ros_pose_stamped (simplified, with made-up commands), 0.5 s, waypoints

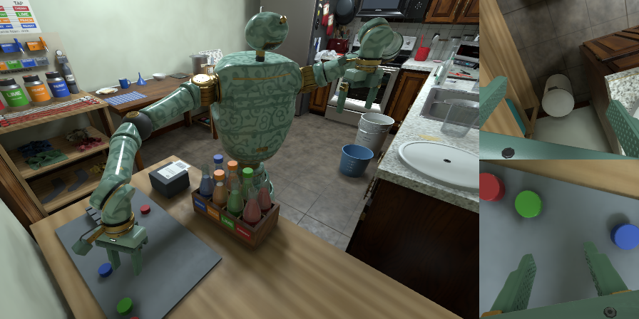R 574 -570 70, 17 -11 -98, -55 -84 0, 54. L 427 199 349, 0 0 -100, 0 100 0, 110. Base. Camera 979 -406 615, -79 28 -55, 33 94 0
right_pose: {position: {x: 0.5741, y: -0.5701, z: 0.0702}, orientation: {x: 0.953, y: -0.285, z: 0.100, w: 0.028}}
right_gripper: {position: 0.0536}
left_pose: {position: {x: 0.4267, y: 0.1990, z: 0.3486}, orientation: {x: 0.000, y: 1.000, z: 0.000, w: 0.000}}
left_gripper: {position: 0.1100}
base: {forward: 0.0000, left: 0.0000, turn_left: 0.000}

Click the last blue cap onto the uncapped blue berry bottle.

right_pose: {position: {x: 0.5234, y: -0.6323, z: 0.0570}, orientation: {x: 0.953, y: -0.285, z: 0.100, w: 0.028}}
left_pose: {position: {x: 0.4267, y: 0.1991, z: 0.3486}, orientation: {x: 0.000, y: 1.000, z: 0.000, w: 0.001}}
base: {forward: -0.0001, left: -0.0001, turn_left: 0.000}
